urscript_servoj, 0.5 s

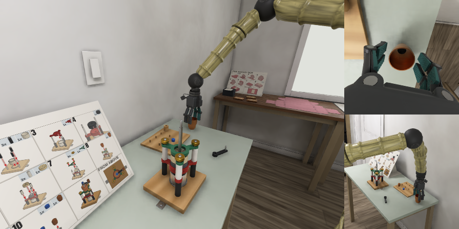R joints 125 57 6 92 -63 -39 52, 645 -643 63, 0 0 -100, -69 -72 0, 78. Torso joints 752. Base. Camera 769 244 423, 0 -94 -35, -100 -1 3
servoj([2.1878, 0.9910, 0.1022, 1.6109, -1.0998, -0.6813, 0.9036])
rq_move(78)
set_torso([0.752])
set_base([0.000, 0.000, 0.0000])

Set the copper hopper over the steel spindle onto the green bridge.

servoj([2.1871, 0.9916, 0.1029, 1.6105, -1.0994, -0.6805, 0.9028])
rq_move(137)
set_base([0.000, 0.000, 0.0003])
